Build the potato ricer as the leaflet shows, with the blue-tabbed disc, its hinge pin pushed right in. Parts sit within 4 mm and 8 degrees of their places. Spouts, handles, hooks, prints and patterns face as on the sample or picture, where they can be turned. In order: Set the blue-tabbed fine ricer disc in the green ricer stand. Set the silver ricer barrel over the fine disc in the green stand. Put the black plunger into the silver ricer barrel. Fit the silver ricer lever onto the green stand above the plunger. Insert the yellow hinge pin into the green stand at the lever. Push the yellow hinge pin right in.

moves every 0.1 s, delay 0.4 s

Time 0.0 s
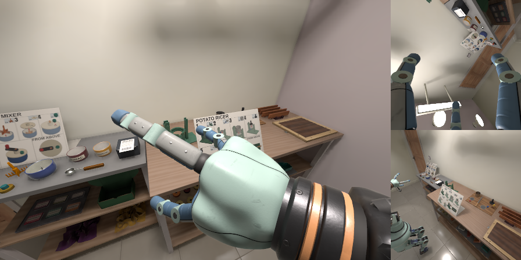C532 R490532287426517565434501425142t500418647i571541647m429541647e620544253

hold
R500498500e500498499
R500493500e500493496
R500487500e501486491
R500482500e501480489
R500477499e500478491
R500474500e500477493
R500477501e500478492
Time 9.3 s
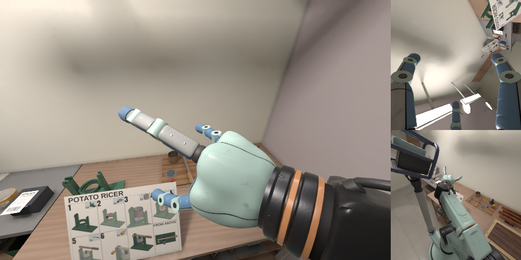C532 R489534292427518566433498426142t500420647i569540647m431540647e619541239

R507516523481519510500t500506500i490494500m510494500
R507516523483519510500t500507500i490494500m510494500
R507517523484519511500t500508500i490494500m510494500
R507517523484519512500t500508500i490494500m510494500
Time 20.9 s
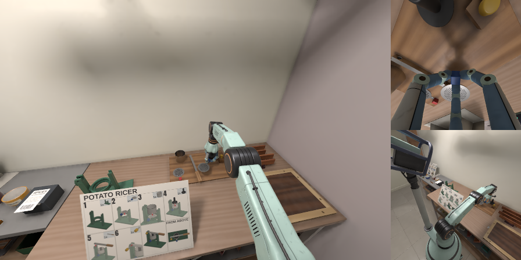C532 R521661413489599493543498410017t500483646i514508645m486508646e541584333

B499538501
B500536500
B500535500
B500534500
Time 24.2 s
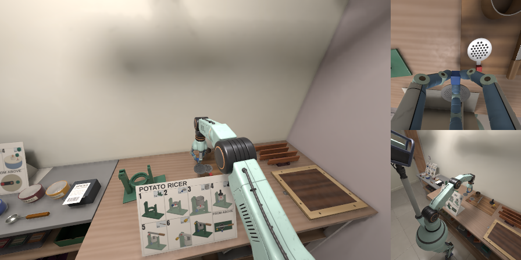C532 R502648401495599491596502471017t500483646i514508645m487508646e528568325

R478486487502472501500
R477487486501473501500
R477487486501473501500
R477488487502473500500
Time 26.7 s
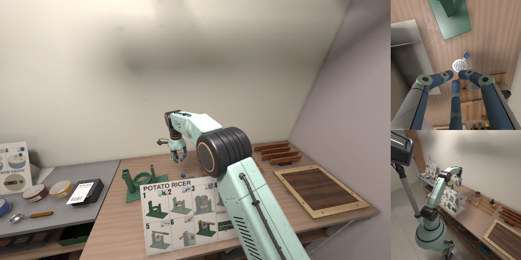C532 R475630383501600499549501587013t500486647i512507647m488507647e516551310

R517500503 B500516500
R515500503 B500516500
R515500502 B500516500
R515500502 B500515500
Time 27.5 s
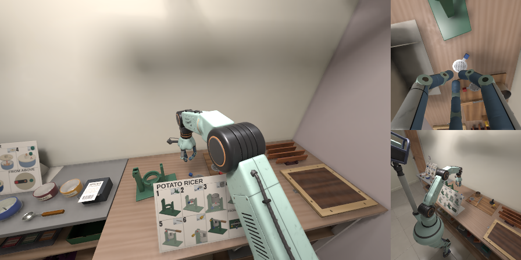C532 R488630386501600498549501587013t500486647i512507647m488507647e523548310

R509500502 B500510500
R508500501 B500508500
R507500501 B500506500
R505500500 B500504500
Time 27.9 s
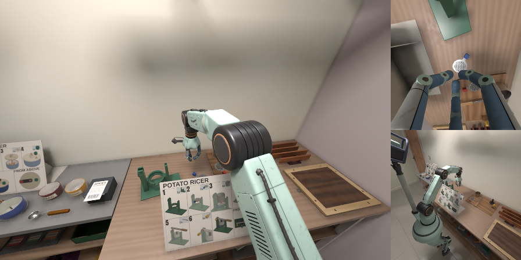C532 R494630387501600498549501587013t500486647i512507647m488507647e525546310

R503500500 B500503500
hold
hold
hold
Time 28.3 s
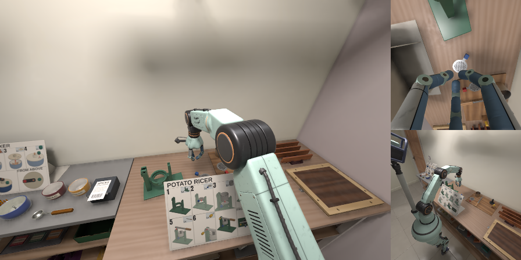C532 R497630388501600499549501587013t500486647i512507647m488507647e527546310

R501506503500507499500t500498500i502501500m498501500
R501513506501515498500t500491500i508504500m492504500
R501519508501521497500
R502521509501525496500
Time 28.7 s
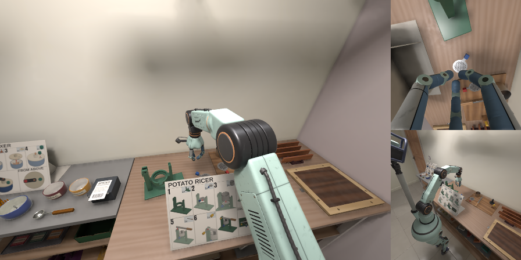C532 R498630388501600499549501587013t500486647i512507647m488507647e527546310

R502523510502527496500
R502523509502527496500i501501500m499501500
R502523508502527496500
R502524508502526496500
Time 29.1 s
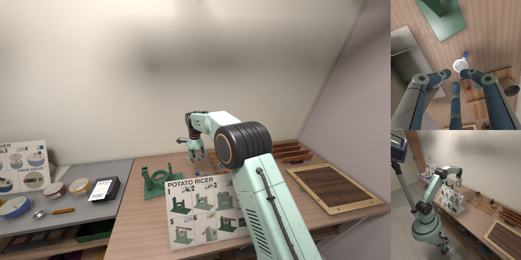C532 R498634389503600499561499579022t500481647i516509647m484509646e526549312

R501524509502526496500
R501524509501527496500
R501523508501527496500
R502524507502527495500
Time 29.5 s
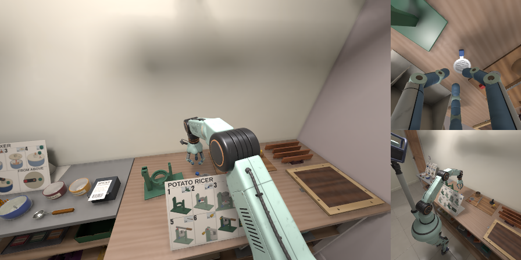C532 R500645394509600499590492543030t500477647i520511647m480511647e524557317

R501524506502526495500
R501524505502526496500
R501523504502524497500
R501520503501520497500
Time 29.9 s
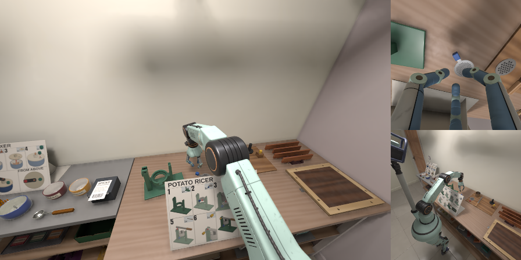C532 R500655397514599496599486504030t500477647i520512647m480511647e521568323

R500516501500512498500
R500512501
R500507500
R500504500
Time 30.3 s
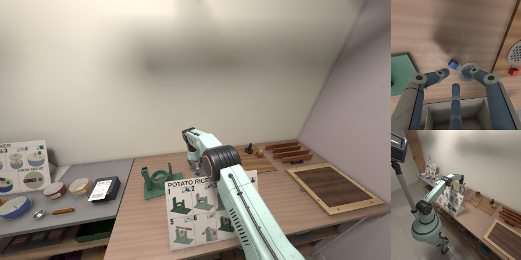C532 R501666400518598492592481466030t500477647i520512647m480511647e520580327

hold
hold
hold
R501508499
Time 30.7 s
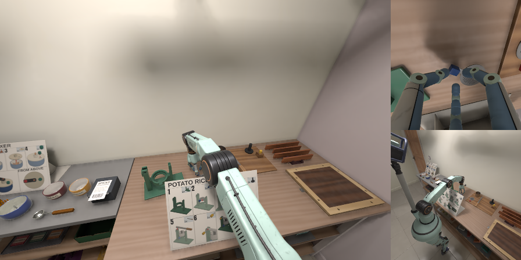C532 R501671400519598490588479457030t500477647i520512647m480511647e519586328

R502517499500499500500
R502517499
R501510500
R500505500
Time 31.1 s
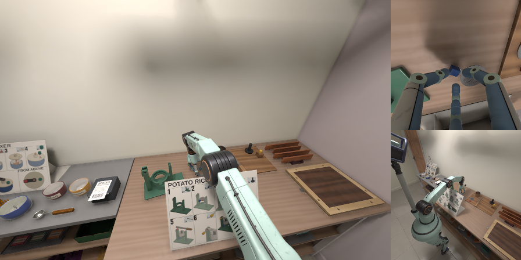C532 R501672400519598490588479457030t500477647i520512647m480511647e519586328

R501505500
Rt500498501
Rt500497501
hold
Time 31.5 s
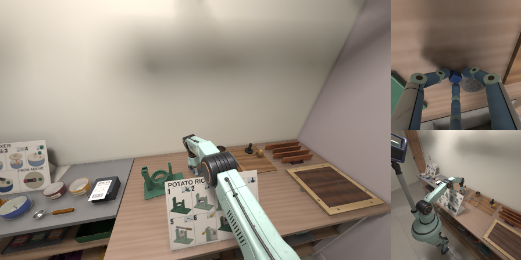C532 R501677400519598491588479457030t500478646i520512647m480511647e519588329

Rt500496502
hold
R501503500t500496502
R501502500t500495502
hold
Rt500495503
R501502500t500495503
hold
Rt500503501i496498500m504498500
Rt500505500
Rt500506500i496497500m504498500
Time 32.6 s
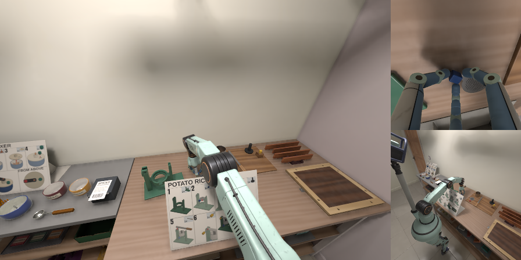C532 R501677400518598491588480458030t500478646i520512647m480511647e519588329

Rt500503500i495497500m504497500
Rt500499500m505497500
Rt500506497i492495495m509495495
Rt500513493i484491489m517491489
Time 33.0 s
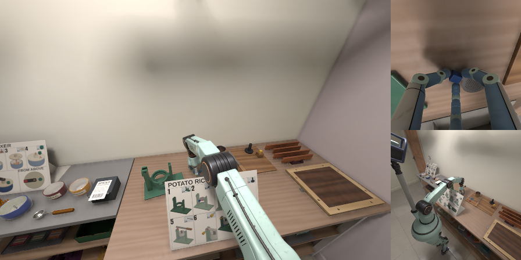C532 R501677400518598491588480457024t500481647i518510647m482510647e519588329

Rt500518491i479489486m522488486
Rt500517491i478489486m522488486
Rm522488486
Ri478488486
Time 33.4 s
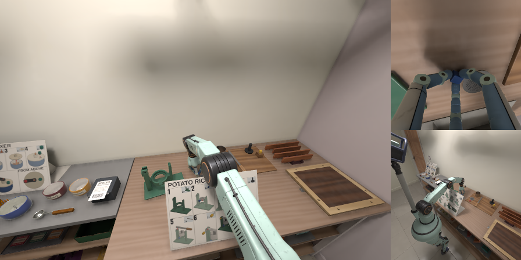C532 R501678400519598491588479457018t500484646i515508646m485508647e519588329

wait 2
R500493500
R500486500
R500486500
R500492499
R500496500
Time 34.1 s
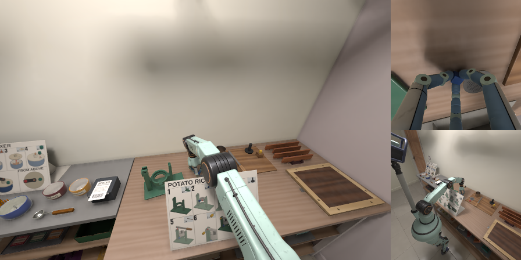C532 R502678400519598490588479457015t500486645i514507645m486508646e519588329

R500497500
hold
hold
hold
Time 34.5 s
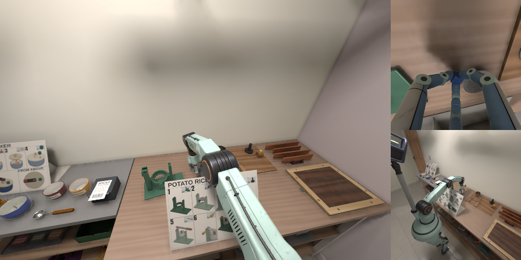C532 R502673400519598491588479457015t500486645i514507645m486508646e520585328

R499490499500494500500
R497479498500486500500
R494471495500479500500
R491468492500475499500i478489486m522487485
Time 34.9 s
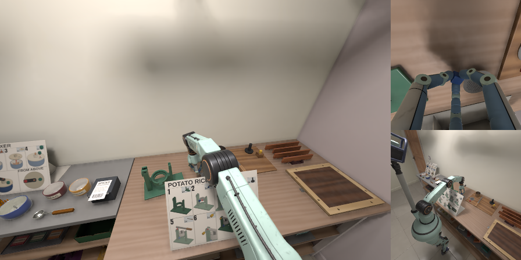C532 R502672400519598491588479457015t500486645i514507645m486508646e520585328

R488468490500474499500
R486468488500473500500
R484471486500473500500
R483472485500473500500
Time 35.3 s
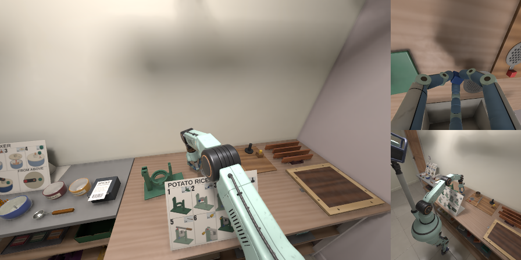C532 R500665399520598494595479475015t500486645i514507645m486508646e519577325

R481474484499473499500
R480475483499473499500
R479475483500473500500
R479476482500474500500
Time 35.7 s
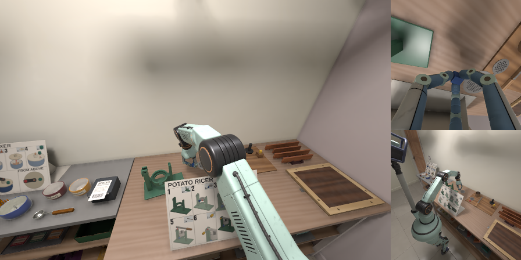C532 R493650393521598504596479519015t500486645i514508645m486508646e517562318

R479478482499474500500
R478479482499473500500
R478480482500473500500
R478481481500474500500
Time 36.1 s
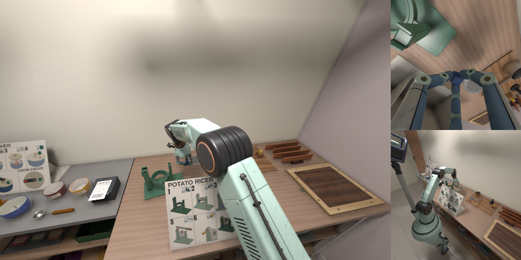C532 R486640387519598511583478552015t500486645i514508645m486508646e515550309

R476482480499473500500
R475483480499473500500
R475484480500473500500
R475486479500473500500
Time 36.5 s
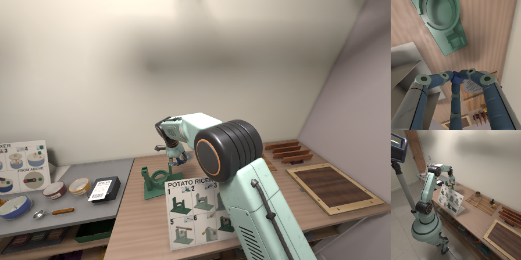C532 R475630378512598518551478583015t500486645i514508645m486508646e515542300

R474490478500473500500
R474495478500473500500
R478503482499476500500
R484510487499480500500
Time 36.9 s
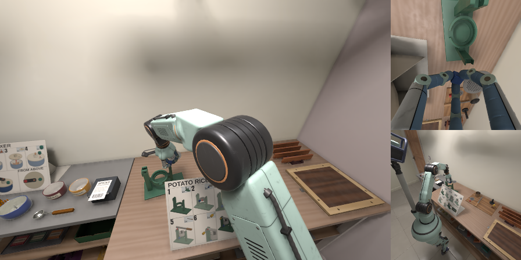C532 R464622369505598521513478597015t500486645i514508645m486508646e515536293

R491512493500486500500
R497510498500493500500
R500506499
R500503500t500515492i477490486m523488485
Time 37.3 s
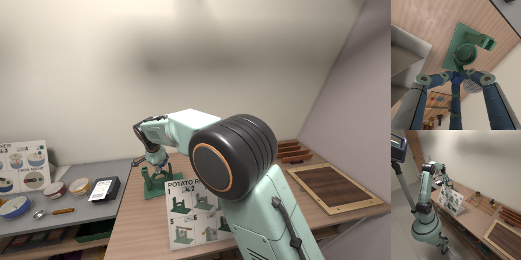C532 R454622360497598521476479595015t500486645i514508645m486508646e513533288

R500501500
hold
hold
hold
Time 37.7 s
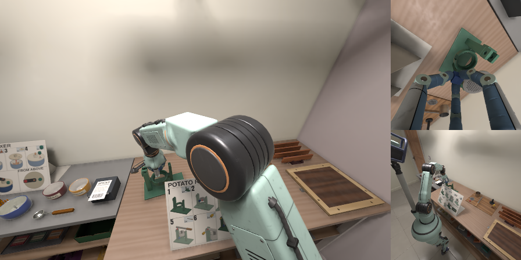C532 R452626359495598520467479592015t500486645i514508645m486508646e512534288

R500507502496499499500
R499516504491498498500
R499525505489499497500
R498531504490499497500
R499534502494499498500
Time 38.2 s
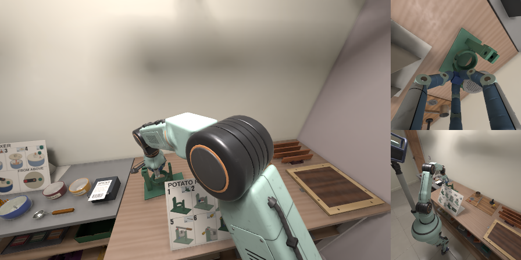C532 R452626359495598520467479592015t500486645i514508645m486508646e512534288

R500534501498500500500
R501525500
R501515499
R500507499
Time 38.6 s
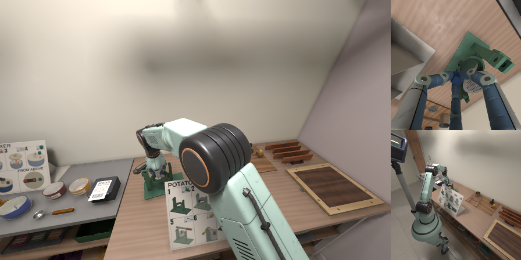C532 R452636360499600506464494593015t500486645i514508645m486508646e507543296

R499503500
hold
R500500500
hold
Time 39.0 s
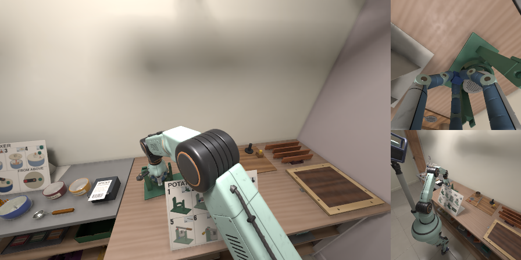C532 R452647360499600504464496593015t500486645i514508645m486508646e505547299

hold
R500504500
R500508501501500500500
R500510502
R499510502501500500500
R500509501504500501500m524489484
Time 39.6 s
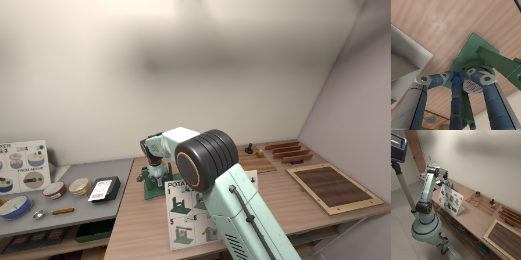C532 R452648360499600504464496593015t500486645i514508645m486508646e505548299

R500508499507500502500
R501508498508501503500
R501509498508501503500
R501506498506500502500
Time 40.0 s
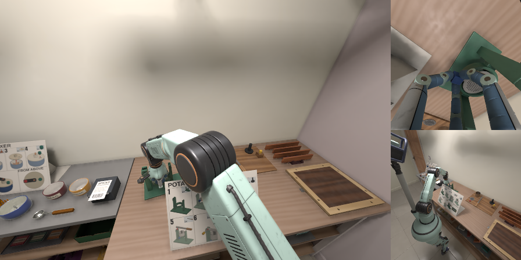C532 R452652361499600505464495593015t500486645i514508645m486508646e504550300

R500503499504500501500
R500502499502500501500
hold
hold
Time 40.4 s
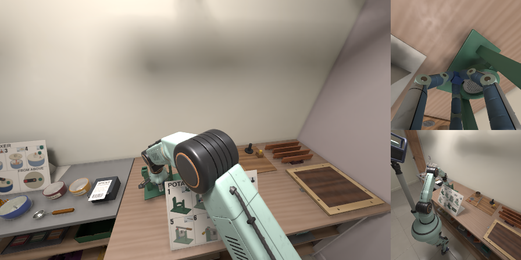C532 R452656361495599516466483592015t500486645i514508646m486509646e505547298

R500500500t500511495i482492490m518491489
Rt500504498i494497497m507497497
Rt500499500i501500500m499500500
Rt500497500i503502500m498502500
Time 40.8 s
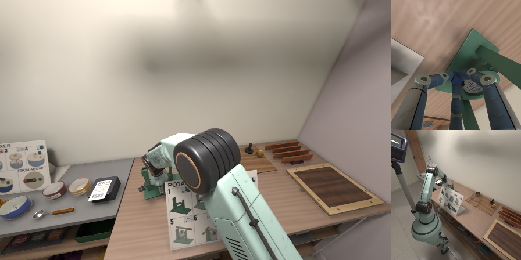C532 R452657360494598519466480592015t500486645i514508646m486509646e505546297

Rt500496500i503502500m497502500
hold
hold
Rt500497500i501501500m499501500
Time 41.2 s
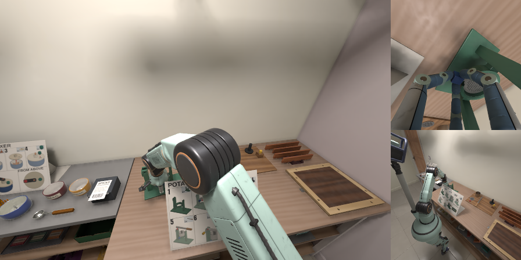C532 R452657360494598519466480592019t500485645i516508646m484509646e505546297

Rt500496501m499500500
Ri501501500m499500500
hold
Rm499500500
Rt500499500
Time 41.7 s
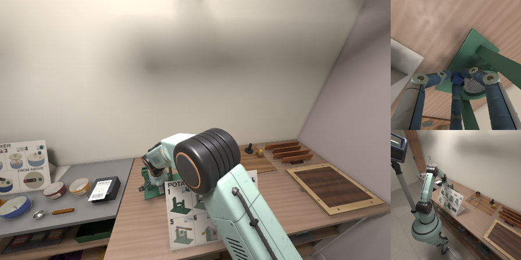C532 R452657360494598519466480592025t500481645i519510646m482511646e505546297

R500498500t500493500i506504500m494503500
R500486500t500481500i516509500m484509500
R501472500t500471500i525515500m475515500
R502460501501503501500t500474500i524514500m476514500
R505455504503506503500
R514456513504510506500t500493500
